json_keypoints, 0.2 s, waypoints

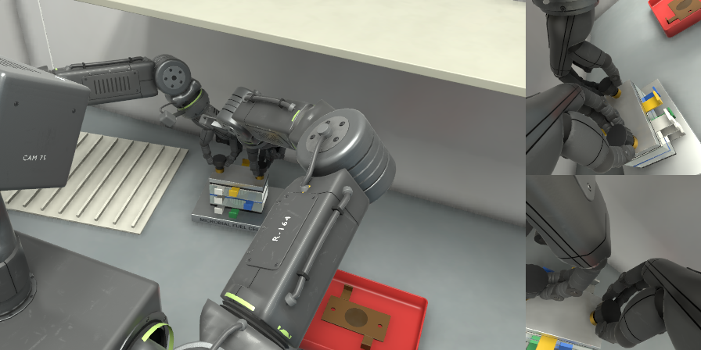R 628 -44 923, -1 1 -100, 99 -12 -1, 20, tips 12 23 105, 20 56 106, 5 56 105, -8 33 51, -17 33 46. L 615 39 924, -1 3 -100, -36 93 3, 20, tips 16 -22 105, 20 -55 105, 5 -55 105, -9 -33 51, -18 -33 46. Base. Camera -169 -349 1575, 74 27 -62, 38 -92 4
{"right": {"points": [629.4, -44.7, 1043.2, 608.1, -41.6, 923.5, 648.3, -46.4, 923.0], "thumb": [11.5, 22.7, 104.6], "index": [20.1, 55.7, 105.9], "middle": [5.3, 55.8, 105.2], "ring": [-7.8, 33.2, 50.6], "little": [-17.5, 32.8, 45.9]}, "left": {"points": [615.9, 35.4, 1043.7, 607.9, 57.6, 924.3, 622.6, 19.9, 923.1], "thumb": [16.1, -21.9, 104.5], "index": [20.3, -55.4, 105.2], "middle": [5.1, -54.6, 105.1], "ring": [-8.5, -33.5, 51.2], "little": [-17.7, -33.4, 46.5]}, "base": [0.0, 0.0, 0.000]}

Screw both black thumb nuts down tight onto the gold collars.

{"right": {"points": [629.0, -42.6, 1044.4, 617.6, -36.7, 924.5, 639.8, -48.9, 924.4], "thumb": [15.7, 39.1, 100.4], "index": [18.3, 46.4, 103.5], "middle": [4.4, 47.3, 102.3], "ring": [-7.8, 33.4, 49.4], "little": [-17.1, 32.8, 44.7]}, "left": {"points": [617.2, 38.1, 1044.9, 616.9, 51.3, 924.9, 616.5, 25.7, 924.9], "thumb": [12.1, -36.9, 100.5], "index": [18.9, -47.3, 102.8], "middle": [4.9, -47.7, 102.4], "ring": [-8.5, -33.4, 49.2], "little": [-17.7, -33.4, 44.5]}, "base": [-0.1, 0.0, 0.000]}
